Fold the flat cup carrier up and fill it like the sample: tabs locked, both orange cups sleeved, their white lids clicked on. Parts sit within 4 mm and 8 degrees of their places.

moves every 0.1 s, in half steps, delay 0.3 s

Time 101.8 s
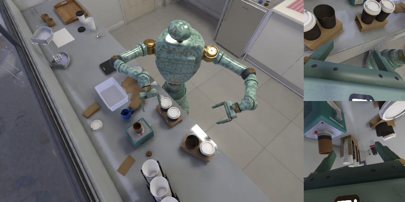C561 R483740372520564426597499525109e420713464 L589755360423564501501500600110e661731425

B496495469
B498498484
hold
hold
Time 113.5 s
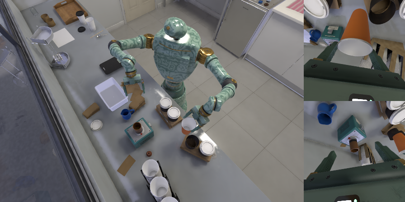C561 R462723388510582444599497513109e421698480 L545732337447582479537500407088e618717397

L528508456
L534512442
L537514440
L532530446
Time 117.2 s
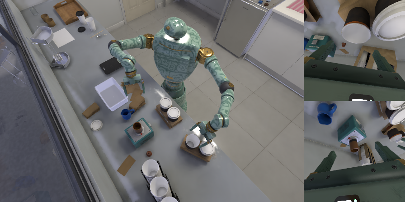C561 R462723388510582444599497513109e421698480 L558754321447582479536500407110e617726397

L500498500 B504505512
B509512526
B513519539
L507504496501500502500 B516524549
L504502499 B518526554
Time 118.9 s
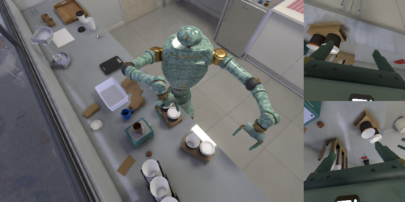C561 R524723345529582451589496545109e455698417 L637754313456582463565500424110e667726404

B519516541
B517514536
B513511529
B508507520
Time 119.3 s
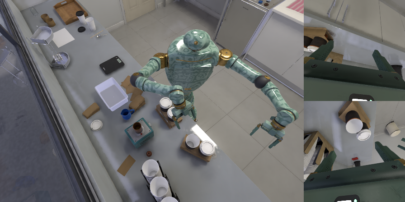C561 R546723334534582454583496555109e467698400 L662754315461582458573500432110e680726408

hold
hold
hold
hold
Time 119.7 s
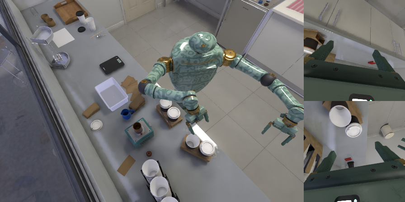C561 R563723328537582457579497562109e480698386 L679755318464582455578500438110e691726413

hold
hold
hold
hold
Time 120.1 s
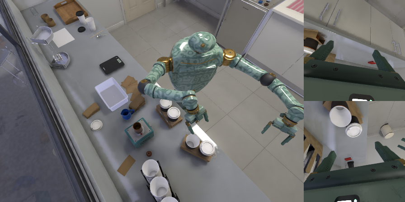C561 R562723328537582457579497562109e480698386 L679755318464582455578500438110e691726413

hold
R473494506504508497500
R439490513509520494500
R406486520514532491500
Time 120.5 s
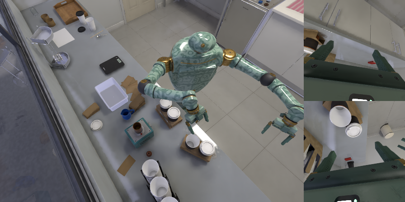C561 R562723328537582457579497562109e480698386 L678754318464582455578500438110e691726413

R384486524518542490500
R373486526522552487500
R369488527523560485500e432490565
R366490526523568483500
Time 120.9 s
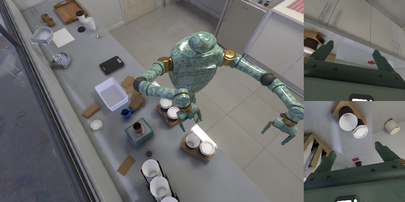C561 R547721331534584457588488546109e472698390 L678754318464582455578500438110e691726413

R364490526523572483500
R364494526525578481500
R364494526523584481500
R363496527521588481500
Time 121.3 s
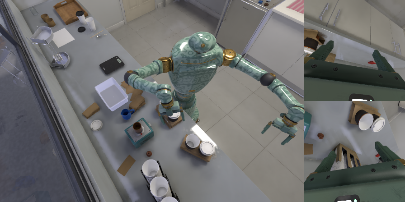C561 R519719336525587457596472500109e457697404 L678754318464582455578500438110e691726413

R363496528518592480500
R363498528514596481500
R363500527512600481500e475512548
R363502527508600480500
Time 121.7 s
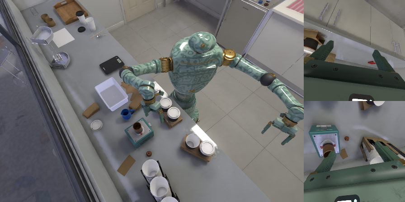C561 R487718342511591459566463435109e446701419 L678754318464582455578500438110e691726413

R364504526504600481500
R364510526500602482500
R364514526499602484500
R366520526495602485500
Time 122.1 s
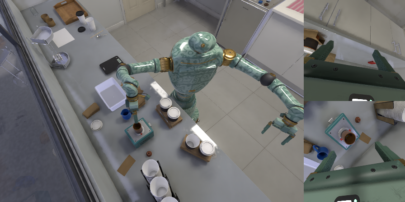C561 R458718347497592462499462408109e441705428 L678754318464582455578500438110e691726413

R369528527489602486500
R371538527485602487500
R373548526483600487500
R379560525479598488500
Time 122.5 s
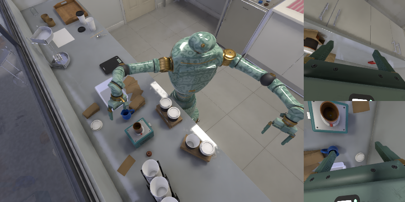C561 R430723353482592466433463436109e438711433 L678754318464582455578500438110e691726413

R384572524478594490500
R397586524476590493500
R408596521472586494500
R418604517470580494500
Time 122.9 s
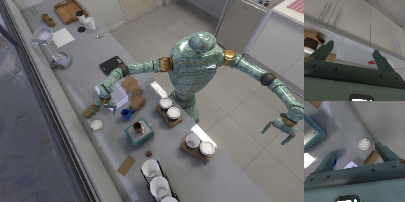C561 R407733357470591470406467494109e437717436 L678754318464582455578500438110e691726413

R426608515471574496500
R430610515471570498500
R433612512471564498500
R440610508473554499500
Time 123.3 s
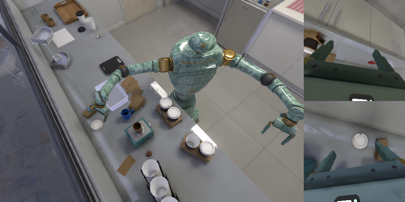C561 R389755361458587474419478555109e436724441 L678754318464582455578500438110e691726413

R450604506478546501500
R466584503482534500500
R480560500488522500500
R490532500494510501500
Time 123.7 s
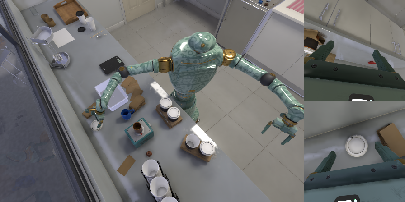C561 R374781363449583479455495589109e436725438 L678754318464582455578500438110e691726413

hold
R500498500498500500500
R500498500
hold
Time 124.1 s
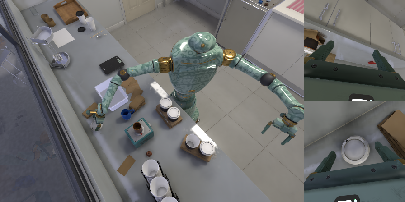C561 R372790363446582480464499593109e437724434 L678754318464582455578500438110e691726413

R500502500
R495516497
R491532494
R490538492
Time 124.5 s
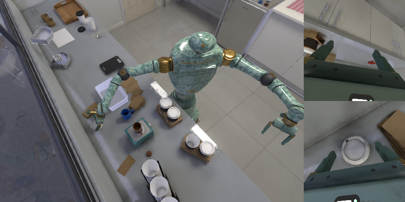C561 R372790363446582479464500593109e437724434 L678754318464582455578500438110e691726413

R493534495e509516474
R496520499e505512487
hold
hold
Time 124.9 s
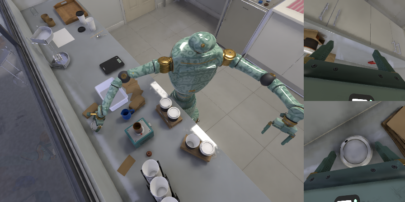C561 R370796361446582479464500593109e439724428 L678754318464582455578500438110e691726413

hold
R502500500500500500480
hold
hold
hold
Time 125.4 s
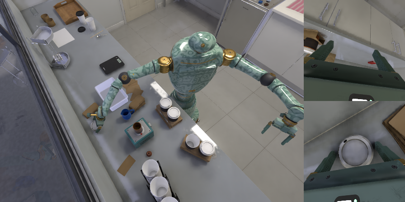C561 R369798361446582479464500593109e439726426 L678754318464582455578500438110e691726413

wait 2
R500494502500500500490
R500472502500498498500
R502444500
R516418497500492500500
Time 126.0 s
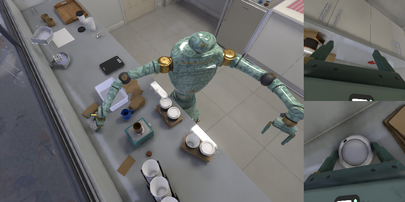C561 R370798361446582479464500593097e439726427 L678754318464582455578500438110e691726413

R533398491500486500500
R548388486500482500500
R558386484500480500500
R565388480500476500500
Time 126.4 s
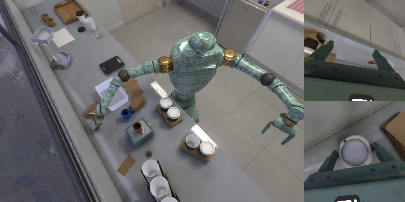C561 R372785360448582477460500591097e437724436 L678754318464582455578500438110e691726413

R571392479500474500500
R579398477500472500500
R587404476500470500500
R598416471502468500500
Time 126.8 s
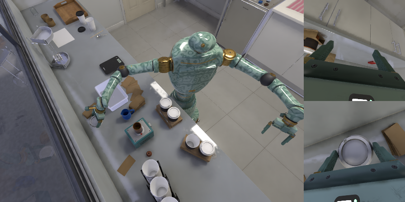C561 R383764357452582470448500585097e436724442 L678754318464582455578500438110e691726413

R608428467502466500500
R618442467502464500500
R624452466500464498500
R628464465500464498500
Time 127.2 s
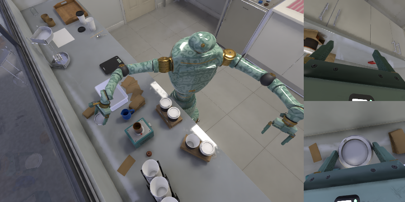C561 R404742351460582459428500570097e436722441 L678754318464582455578500438110e691726413

R632472464500462498500
R633480464502462498500
R634486466502462498500
R634490466500460498500
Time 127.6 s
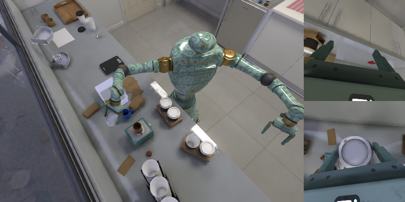C561 R426733345470582451415500552097e436720438 L678754318464582455578500438110e691726413

R634496468500460498500e516472460 Le500502500
R636500468502460498500
R634500468500462498500
R635506470500462498500
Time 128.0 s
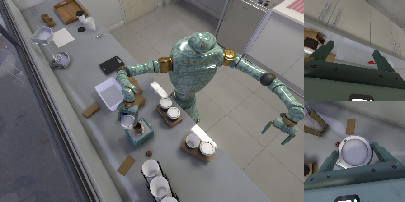C561 R458729337487582444403500523097e439714427 L678754318464582455578500438110e691726413

R637506470500462498500
R635510470500464498500
R635514470500464500500
R633518470500466498500e552482434
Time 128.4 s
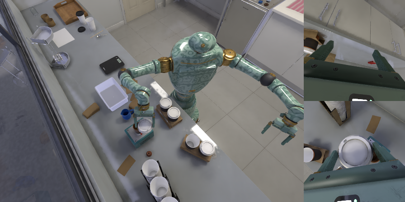C561 R483729331501582443400500499097e443710419 L678754318464582455578500438110e691726413

R631524471500468498500
R629532471500470498500
R627542474500470498500
R621554475500472498500
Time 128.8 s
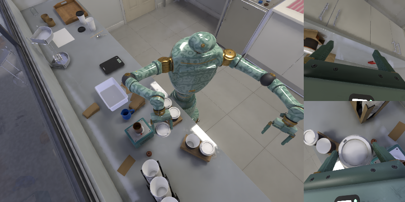C561 R514732324517582445404500471097e456705402 L678754318464582455578500438110e691726413

R614564476500476498500
R600572481500480498500
R587574486500482498500
R562566493500486498500
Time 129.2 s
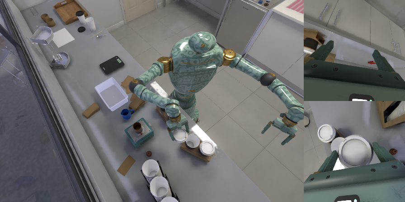C561 R540742318528582450413500451097e470708389 L678754318464582455578500438110e691726413

R536552499500490500500
R515530501
hold
hold
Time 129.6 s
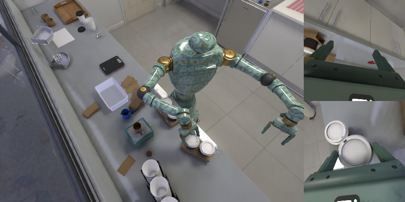C561 R555755316533582454418500442097e477714383 L679755318464582455578500438110e691726413

R500500502
hold
R500500502
hold
R500500502
hold
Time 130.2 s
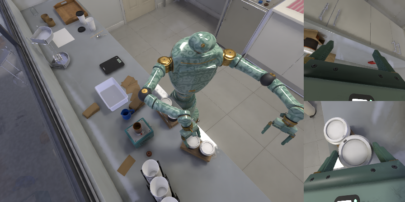C561 R557759316534582454420500440097e479716383 L678754318464582455578500438110e691726413

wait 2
R507510505508500507500
R516522509515500511500e538486484
R513528505512502510500
R507526503505502505500
R500518502
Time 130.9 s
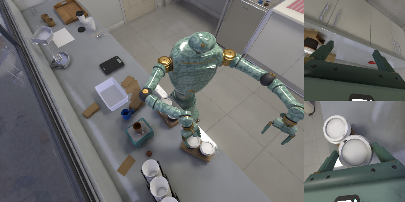C561 R558760316532585458420500440097e480716382 L678754318464582455578500438110e691726413

R496504503
R495500505
R495500507
R495502507495500497500
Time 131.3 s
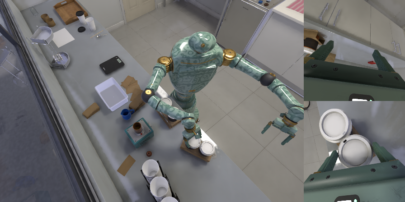C561 R560765317529587461419500441097e484716380 L678754318464582455578500438110e691726413

R497504505491500494500
R498504502488500490500
R500502500488500490500
R500500500491500494500
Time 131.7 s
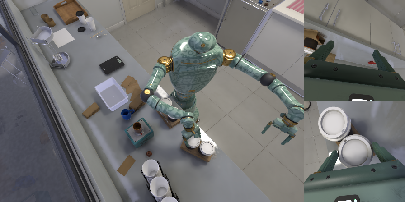C561 R559765318530586459419500441097e482716381 L678754318464582455578500438110e691726413

hold
hold
R500502502
R500506502
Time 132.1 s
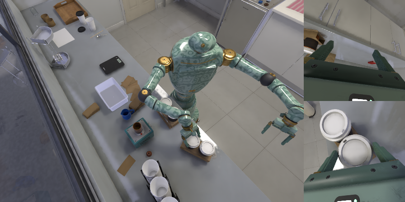C561 R559766318534581452419500441097e478719383 L678754318464582455578500438110e691726413

R500512502
R500516500
R498520500
R498526500
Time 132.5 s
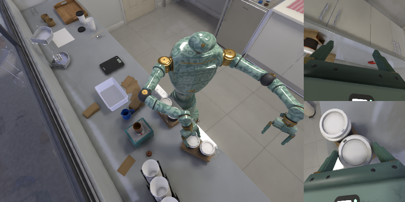C561 R559767318534581452419500441097e478719383 L678754318464582455578500438110e691726413

R498530500
hold
hold
R498518500
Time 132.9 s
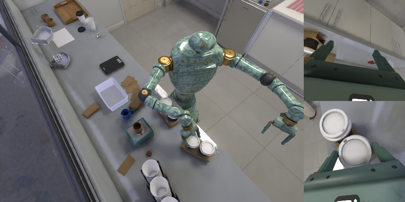C561 R559767318535580451419499441097e478720383 L678754318464582455578500438110e691726413

R498508500505500503511
R500506500
hold
hold
hold
